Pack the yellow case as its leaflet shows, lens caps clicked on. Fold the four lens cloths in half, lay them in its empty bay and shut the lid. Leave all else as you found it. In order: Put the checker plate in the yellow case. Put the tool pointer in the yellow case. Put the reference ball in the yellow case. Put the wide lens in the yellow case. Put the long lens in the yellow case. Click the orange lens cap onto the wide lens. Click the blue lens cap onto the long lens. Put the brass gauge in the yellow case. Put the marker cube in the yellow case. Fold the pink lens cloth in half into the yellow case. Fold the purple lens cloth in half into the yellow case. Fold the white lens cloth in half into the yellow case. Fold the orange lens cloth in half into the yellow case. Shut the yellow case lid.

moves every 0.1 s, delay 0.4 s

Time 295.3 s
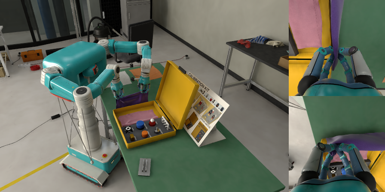C534 R451707558511599503590491458002t500491620i504500618m500507620r489500621e412663492 L491707572489599494410492542005t500510621i508500620m500492621r492500620e492655648

R505507485499500500500 L505507486
R504507486498500500500 L504507486499500499500
R504507487 L504507487499500499500
R504507488499500499500 L504506488498500499500
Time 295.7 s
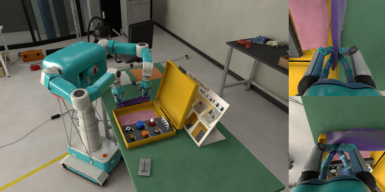C534 R453712550512599502590490458002t500491620i504500618m500507620r489500621e408665488 L494711564489599493410493542005t500510621i507500620m500492621r492500620e491657641

R504507488498500499500 L504507488
R504507487 L504507488499500499500
R504508487499500499500 L504507488499500499500
R504508488499500499500 L504507488498500499500
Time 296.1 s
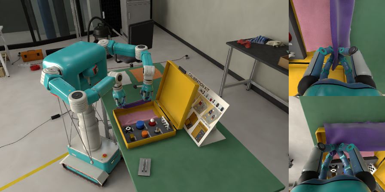C534 R455715545512599500590489459002t500491620i504500618m500507620r489500621e406666486 L496715559490599492410494543005t500510621i507500620m500492621r492500620e489659635

R504507488498500499500 L504507488498500499500
R504507488 L505507488
R503507488 L504507488499500499500
R503507489499500500500 L503506489498500499500
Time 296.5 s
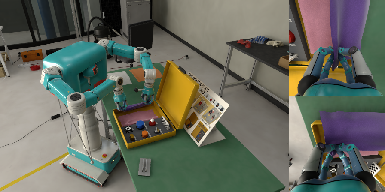C534 R457719538513599498590487459002t500491620i504500618m500507620r489500621e404668484 L498719553491599490410496543005t500510621i507500620m500492621r492500620e486662630

R503506491e498499498 L503506491
R503505492499500499500 L503505492
R502504492499500499500 L503505492499500499500
R502505492 L503505491
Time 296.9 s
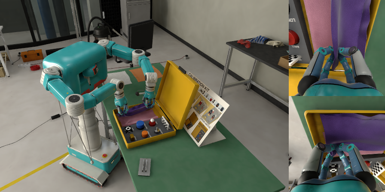C534 R459723533514599497590486459002t500491620i504500618m500507620r489500621e402669483 L500722547492599488410498543005t500510621i507500620m500492621r492500620e483664624

R503505492499500500500 L503505492
R502506491498500499500 L502505492499500499500
R502506492 L502505492
R502504493 L502504493499500500500
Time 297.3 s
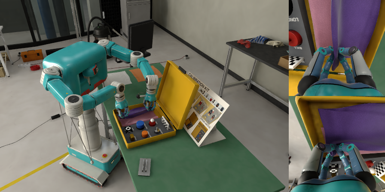C534 R461726529514599495590485459002t500491620i504500618m500507620r489500621e401669482 L501725543492599486410499543005t500510621i507500620m500492621r492500620e480666619

R501503494 L502502494499500500500
R501502496499500500500 L501502496
R500502498 L501501498
R500500499 L500500499
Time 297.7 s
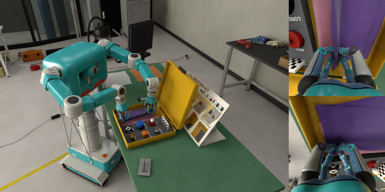C534 R462728526515599493590484459002t500491620i504500618m500507620r489500621e400671481 L502728540493599485410500543005t500510621i507500620m500492621r492500620e476667614

hold
hold
hold
hold
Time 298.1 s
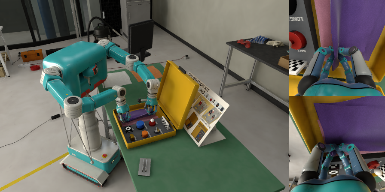C534 R463730524515599493590483460002t500491620i504500618m500507620r489500621e399671481 L503730538493599484410500543005t500510621i507500620m500492621r492500620e472668609

hold
L500499500499500500500
R499499500499500499500t500510495i491500494m500485491r518500490 Lt500490494i485500490m500516490r516500490
Rt500507496i494500496m500489493r514500492 L499498500499500499500t500493496i489500493m500512493r512500493
R499499499499500500500t500506497i496500498m500490495r513500494 L499498500t500494497i490500495m500510495r510500495
R500498499499500500500t500503498i499500500m500494497r509500496 L500499500499500500500t500497498i494500497m500506497r506500497
Rt500496501i507500503m500503501r500500499 L500499499499500500500t500503501i503500501m500497500r497500500
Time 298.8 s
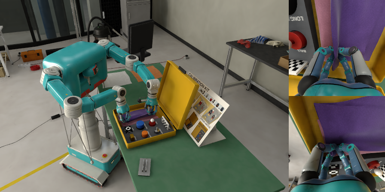C534 R463730523515599492590483460003t500491620i504500618m500507620r489500621e399671481 L503730538493598484410500543005t500510621i507500620m500492621r492500620e471668609

Rt500491502i513500505m500510502r494500501 Lt500508502i510500502m500491502r491500502
R500498500499500499500i513500505m500510502r494500502 L499498500499500499500i510500503m500491502r491500502
Rt500491501i513500503m500511502r490500502 L499497499t500508501i511500502m500490502r489500502
R499498499499500500500t500496500i507500501m500506501r494500501 L500497500499500500500t500504500i506500501m500494501r494500501
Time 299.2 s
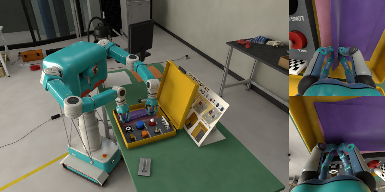C534 R463730523516598491590482460004t500491621i505500618m500508621r489500622e399671481 L503730538493598483410501543006t500511621i508500621m500491621r491500621e472668610

R499497498498500500500t500494500i507500500m500506500r494500500 L499496498498500500500t500505500i506500500m500494500r494500500
R500496498498500499500t500496500i504500500m500504500 L500496498498500499500
R501494498498500499500t500495500i505500500m500506500r495500500 L501495497498500499500t500505500i506500500m500495500r495500500
R501493496497500499500t500496500i504500500r496500500 L501493497497500499500t500504500i504500500m500496500
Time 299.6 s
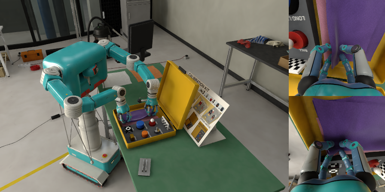C534 R463730523516598490590481460025t500481623i519500623m500519623r481500623e399671481 L504730537494598482410503543025t500519623i519500623m500481623r481500623e473669611

R501492496497500499500t500496500i504500500m500504500r495500500 L500492497497500499500t500504500i504500500m500496500r496500500
R501492497497500499500r497500500 L501492498497500499500i503500500m500497500r497500500
R501491498498500499500 L500491497498500499500
R500491498498500499500 L500490497498500499500
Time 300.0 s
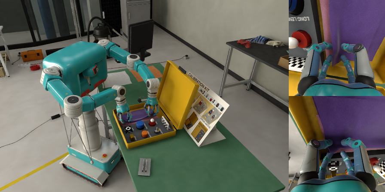C534 R464728521517598487590479461036t500475623i524500623m500524623r476500623e400670481 L504728536495598479410505543035t500524623i524500623m500476623r476500623e474668611

R500490498 L500490498
R500490498498500499500 L501490498498500499500
R500490498 L500490498
R500491498498500499500 L500491498498500499500
